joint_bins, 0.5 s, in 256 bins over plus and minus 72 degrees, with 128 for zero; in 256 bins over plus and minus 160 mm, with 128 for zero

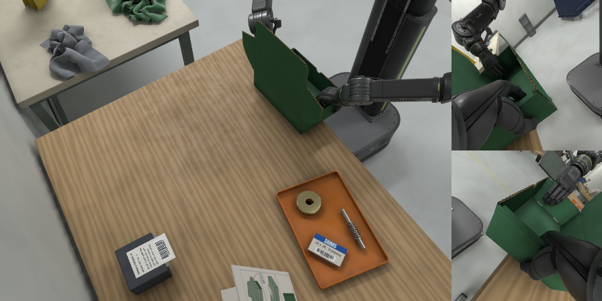R joints 44 27 -65 88 -112 67 135, 456 -47 797, 1 -17 -99, -5 98 -17, 4, tips 12 36 102, 15 52 103, 3 53 103, -10 53 101, -23 54 91. L joints 40 62 -69 107 -91 50 127, 397 202 817, -1 5 -100, -10 99 5, 32, tips 13 -23 104, 18 -67 105, 4 -68 105, -11 -67 102, -23 -66 92. Torso joints 755. Base. Camera 1035 694 1872, -21 -45 -87, -85 52 -6

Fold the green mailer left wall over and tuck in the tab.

128 128 128 128 128 128 128 1 128 128 128 128 128 128 128 128 128 128 128 128 128 128 128 128 128 128 128 128 128 127 33 128 121 126 128 133 127 128 131 128 128 130 128 128 129 128 128 128 128 128
